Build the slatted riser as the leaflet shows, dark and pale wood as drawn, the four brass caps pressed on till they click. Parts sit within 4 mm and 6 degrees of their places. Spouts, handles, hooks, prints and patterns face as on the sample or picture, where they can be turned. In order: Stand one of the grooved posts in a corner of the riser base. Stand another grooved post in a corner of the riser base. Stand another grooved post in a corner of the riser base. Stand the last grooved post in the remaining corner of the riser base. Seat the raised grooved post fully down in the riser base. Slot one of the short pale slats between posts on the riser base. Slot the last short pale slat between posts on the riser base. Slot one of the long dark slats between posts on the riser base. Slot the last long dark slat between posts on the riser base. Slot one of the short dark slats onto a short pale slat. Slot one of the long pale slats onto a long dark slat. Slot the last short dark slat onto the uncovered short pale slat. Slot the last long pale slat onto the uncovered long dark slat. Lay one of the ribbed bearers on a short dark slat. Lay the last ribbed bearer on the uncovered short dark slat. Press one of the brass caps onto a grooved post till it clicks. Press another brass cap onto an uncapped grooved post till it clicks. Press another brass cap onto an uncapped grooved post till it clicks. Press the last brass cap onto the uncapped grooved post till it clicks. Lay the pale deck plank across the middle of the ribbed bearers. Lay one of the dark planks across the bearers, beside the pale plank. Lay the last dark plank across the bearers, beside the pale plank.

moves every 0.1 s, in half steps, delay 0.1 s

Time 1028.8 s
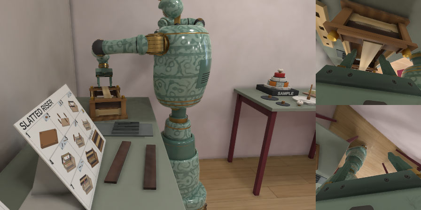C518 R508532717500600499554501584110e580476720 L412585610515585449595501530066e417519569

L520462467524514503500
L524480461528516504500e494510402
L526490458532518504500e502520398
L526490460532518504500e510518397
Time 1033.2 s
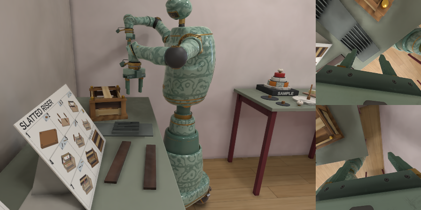C518 R443532683500600499483501599110e494476734 L469574533499600500576501565066e518520478

L506500487500504500500
L512502466501508498500
L521512437501514498500
L528522412500520500500
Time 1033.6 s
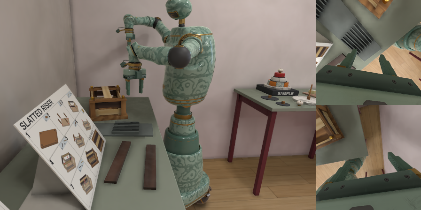C518 R443532683500600499483501599110e494476734 L470574528500600501578500562066e521520477

L532526397500522500500
L534528396498524499500
L534528396498526499500
L534528396499526502500
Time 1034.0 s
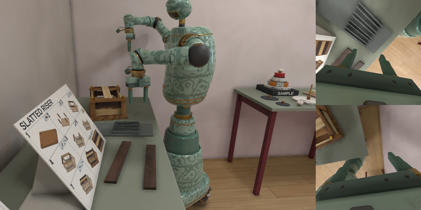C518 R443532682500600499483501599110e494476734 L477580506500600501588500548066e540517474

L532528394499524502500
L533528393500524500500
L535528394498526499500
L534530396498526499500
